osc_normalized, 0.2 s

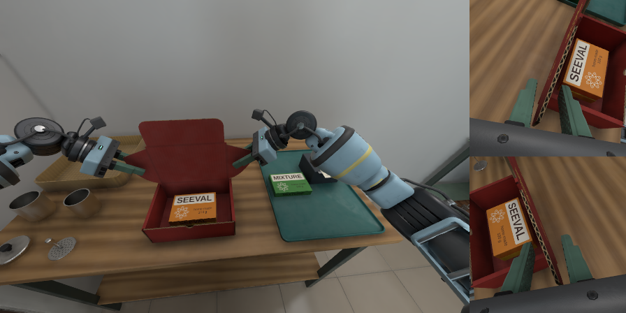R 576 -49 171, 14 75 -64, 98 -19 0, 34. L 573 248 166, 14 -74 -65, -98 -20 1, 28. Base. Camera 207 -7 499, 76 -7 -65, -9 -100 0

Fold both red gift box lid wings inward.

[-0.018, 0.007, -0.003, 0.000, 0.002, -0.216, 0.79, -0.017, -0.012, -0.006, 0.000, -0.004, 0.223, 0.78, 0.000, 0.000, 0.000]
